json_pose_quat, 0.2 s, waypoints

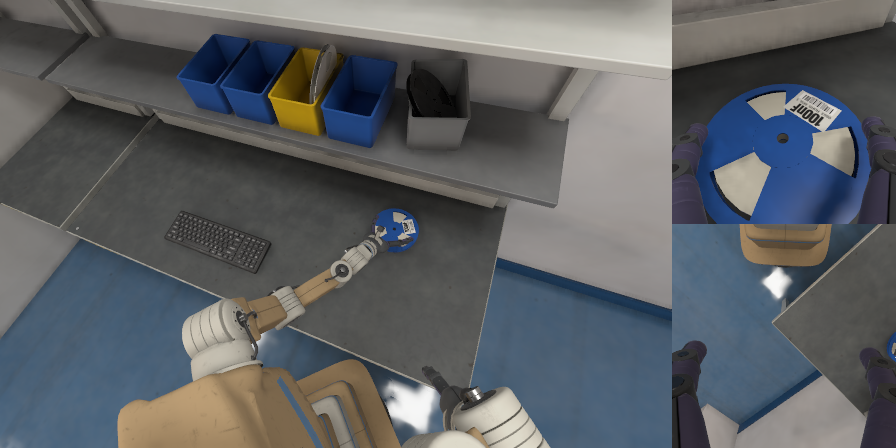R 347 6 492, 0 0 -100, 0 100 0, 126, tips 0 -74 146, 0 74 147. L 535 535 49, 80 40 -45, 45 -89 0, 126, tips 0 75 146, 0 -74 147. Camera 258 85 1105, 8 47 -88, 92 -38 -12
{"right": {"position": [0.347, 0.006, 0.492], "rotation": [0.001, 0.001, -1.000, 0.001], "gripper": 0.126, "thumb": [0.000, -0.074, 0.146], "index": [0.000, 0.074, 0.147]}, "left": {"position": [0.535, 0.535, 0.049], "rotation": [0.121, -0.829, -0.199, -0.509], "gripper": 0.126, "thumb": [0.000, 0.075, 0.146], "index": [0.000, -0.074, 0.147]}}

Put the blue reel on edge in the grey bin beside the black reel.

{"right": {"rotation": [0.000, 0.001, -1.000, 0.000]}, "left": {"position": [0.540, 0.538, 0.024], "rotation": [0.120, -0.830, -0.197, -0.508], "index": [0.000, -0.074, 0.146]}}
